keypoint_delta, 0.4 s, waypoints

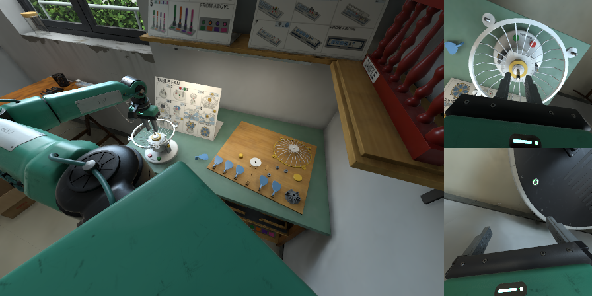R 120 1035 -390, -1 100 1, -8 -1 100, 110. L -335 509 573, 0 100 0, -98 0 19, 28. Base. Head 46 49. Camera 1470, 0 75 66, 100 0 0

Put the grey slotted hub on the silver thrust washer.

R500500500500499500500499500 L568470472492501500507501497 B500499500 E499500
